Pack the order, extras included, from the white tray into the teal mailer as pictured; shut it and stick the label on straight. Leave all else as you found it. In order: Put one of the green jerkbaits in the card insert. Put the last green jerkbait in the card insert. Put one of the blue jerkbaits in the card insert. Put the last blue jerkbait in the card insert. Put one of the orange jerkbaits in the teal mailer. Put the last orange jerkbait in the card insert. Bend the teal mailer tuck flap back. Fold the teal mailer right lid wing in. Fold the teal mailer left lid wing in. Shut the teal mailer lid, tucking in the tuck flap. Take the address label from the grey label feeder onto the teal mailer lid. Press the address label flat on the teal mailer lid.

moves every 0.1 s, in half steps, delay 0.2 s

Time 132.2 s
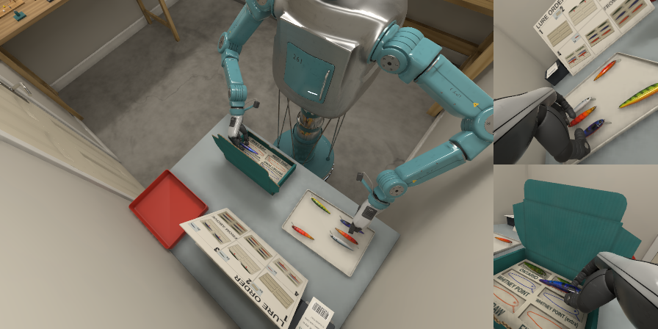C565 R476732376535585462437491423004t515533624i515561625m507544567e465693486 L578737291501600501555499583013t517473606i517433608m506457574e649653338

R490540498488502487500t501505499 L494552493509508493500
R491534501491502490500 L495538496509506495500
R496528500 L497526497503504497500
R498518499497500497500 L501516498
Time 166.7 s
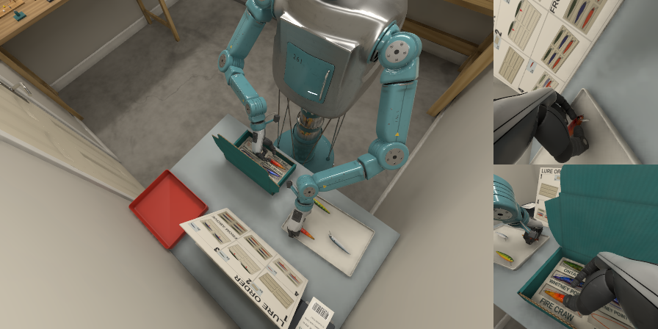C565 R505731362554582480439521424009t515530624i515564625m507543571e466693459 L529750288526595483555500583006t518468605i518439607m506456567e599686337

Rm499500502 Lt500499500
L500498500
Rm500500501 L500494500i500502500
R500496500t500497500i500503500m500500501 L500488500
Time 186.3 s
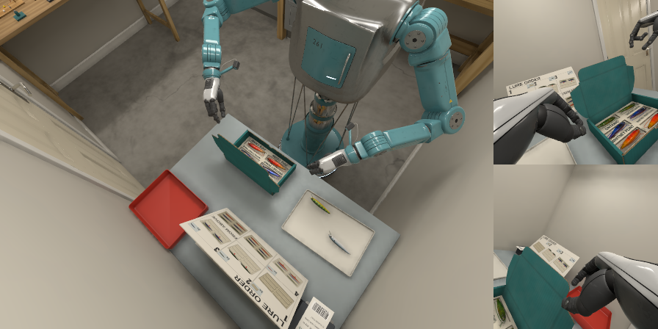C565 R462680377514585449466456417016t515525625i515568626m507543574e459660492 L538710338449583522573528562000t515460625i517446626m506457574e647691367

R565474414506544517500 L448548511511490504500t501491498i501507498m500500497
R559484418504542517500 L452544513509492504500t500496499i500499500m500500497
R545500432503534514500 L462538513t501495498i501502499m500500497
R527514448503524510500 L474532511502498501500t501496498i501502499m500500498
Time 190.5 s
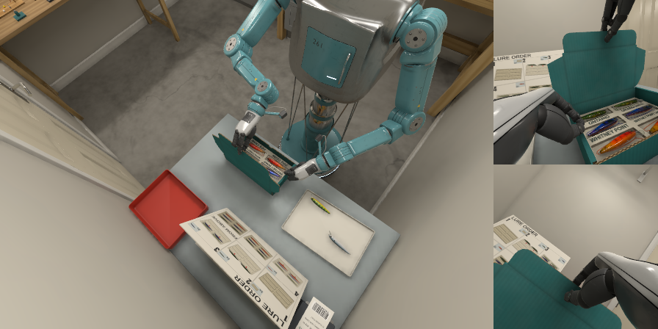C565 R478689349471580447445441441000t515537625i516554625m507543573e477675456 L521733342443578525565524572000t516457622i520447626m506457567e631702377

Ri504479490m500500497 Lt500485492i503520490
R500502500496500505500m500500497 Lt501481490i504522488m500499499
R504506506476500523500m500500497 Lt500485493i503518491m500499497
R510512513456500540500m500500497e519546533 Lt500494497i504509496
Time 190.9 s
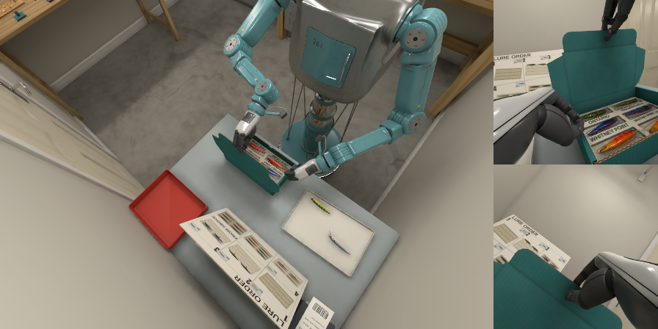C565 R478690349470579447446440441000t516538624i517552625m507543569e477676457 L521734342443578525565524572000t515455620i516448625m506456566e631702377

R515516517449500546500e526548532 Lt499516502i502493502m500501509
R513520516451500547500i504478489m500500497e530542521 Lt499515502i502495502m500502508
R510524513454500544500e533534505 Li499496501m500501506
R509528510456500538500e534526490 Lt499500499i500509496m500500499
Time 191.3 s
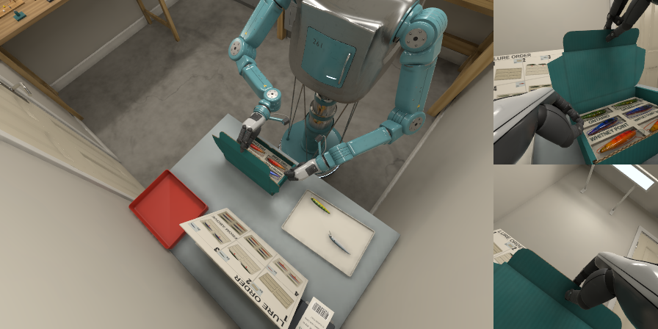C565 R480691351451546426468412466000t516538624i517553625m507543566e482685463 L521734342443578525565524572000t516460620i519444626m506457570e630702377

R506528507463498533500m500501498 Lt500489496i501521490m500500497
R503530503472498526500 Lt501484494i504523488m500500497
R500532500482500517500 Li503516491m500500497
R497536497490500509500 Lt500493498i501508496m500500497
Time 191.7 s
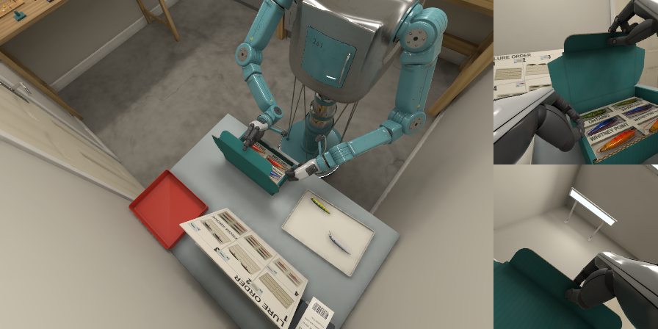C565 R482694353445513418491401491000t516540624i517553625m507544564e488689460 L521734343443578525565524572000t516459619i520451623m506457568e631702377

R495540496495500507500t502521490m500501499 Lt500501501i502501500m500500497
R495542496498500506500t503518492i505475488 Lt499509503i501494503m500500497
R493540495 Lm500499498
R495530496 Lt499505501i499500500m500499501
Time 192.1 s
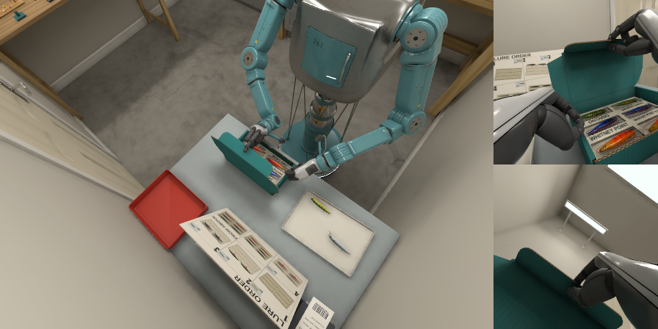C565 R482699353444503417497400498000t515545622i516557626m507545563e493690456 L521734342443578525565524572000t516459619i519448624m506457565e631702377

R498506499514502486500 Lt500494498i502513494
R501482503528502474500 Lt501485494i504522488m500500501
R502466505534500470500 Lm500500499
R504462506532498474500t502514494i504481492 Lt501489496i501513493m500500497
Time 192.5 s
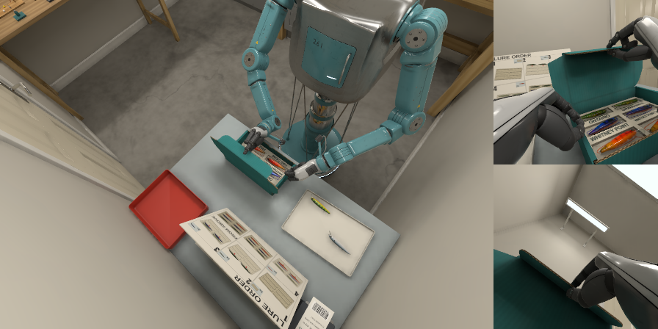C565 R482699353444514418489401490000t516543623i516555625m507545563e491690459 L521734342443578525565524572000t516459619i520451623m506456566e631702377

R503476503519498484500t500505498i501494498 Lt500497499i502505498
R500490500t499500500i500502500 Lt499505502i501497502m500500497
R498498499501500498500t500499500i500502500 Lt499509503i501494503m500499498
Rt500498500i500502500 Lm500500502
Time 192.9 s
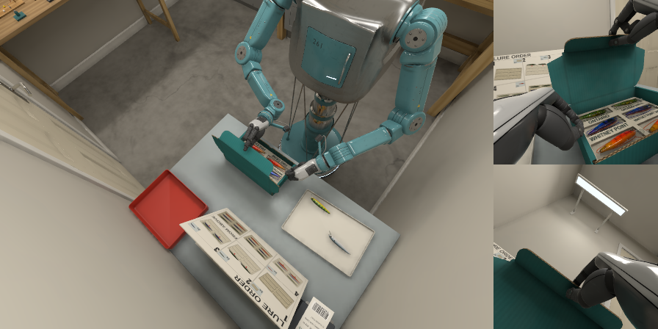C565 R482694354448533421477406475000t516542623i516556626m507545563e486690464 L521734342443578525565524572000t516459619i518449624m506456563e631702377

R500500500t500497500i500502500 Lt499500499i501506497m500500504
Rt500493500i499505500m500500502 Lt500489496i502518491
Rt500492501i499507500m500501504 Lt501485494i504522489m500500501
Rt500493501i499505500m500499505 Li503517491m500500499
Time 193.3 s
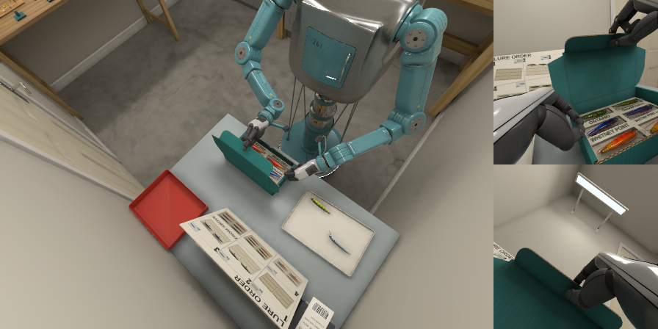C565 R482694354448533422477406475000t515539623i516559626m507545563e486690465 L521734342443578525565524572000t516460619i518450624m506455565e631702377

Rt500495501i500502500m500498507 Lt500493498i503510496m500500497
Rm500499504 L500502500t500502501i502502500
R502494505506500496500m499501503e492494503 L500494500t499509503i501494503m500500497
R507486514510500491500m499500502e487494512 L500484500i498495502m500499500
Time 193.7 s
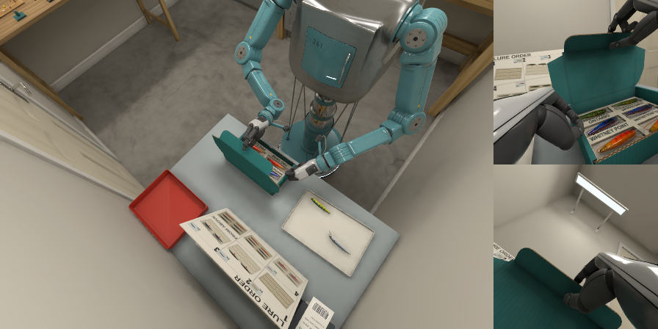C565 R482694354448533421477406475007t515531624i515564626m507544570e486690465 L521734342443578525565524572000t516458619i519449624m506455563e631702377

R514476525517500485500m500500502e484496519 L500470500m500500503
R519470533521500480500t500497500i500502500m500500502e482496523 L500460500t500499499i500503498m500501504
R513468538518500483500t500496500i500503500m500500502 L501460498t500499500i499501499m500501505
R499472540513500484500t500497500 L500464496502500501500t500505501i498492500m500500506
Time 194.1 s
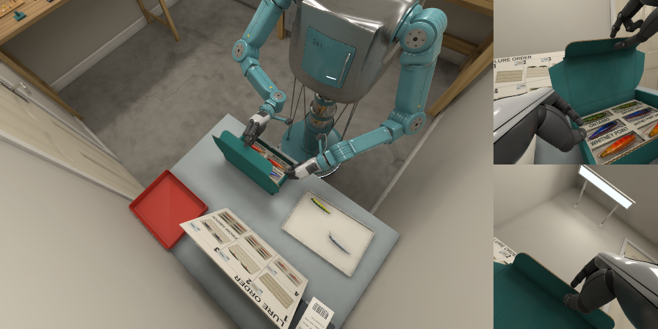C565 R485690359452547426468412465009t515530624i516564626m506544572e482688468 L521728342443578525565524572001t515466622i518446626m506455565e631701376

R475472550518502473500 L501460487507500503500t500509502i498485501m500500506
R454470561523504460500m500499501e453468546 L503454476513498505500t500509502i498487501m500500503
R434474566521502448500e444452557 L506458459521494506500t500505501m500500502
R422484565518500440500e445444573 L505462444529490508500t500502501m500500502
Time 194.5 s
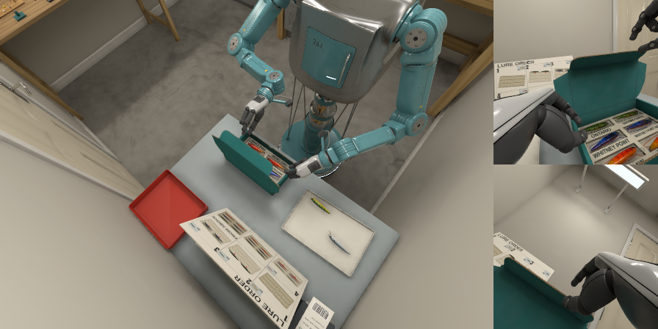C565 R481684370463565434451426455013t515528624i516566626m506544574e475684476 L522719340442576529564521574012t515472623i516435626m506456571e631700373

R414496562510500433500e452444586 L506462442534486507500t500500501
R410508556502500430500 L507458447533482505500m500500502
R410520546494502429500 L505454450531480504500t500499500
R413530534490504429500 L501452451529478503500t500499500
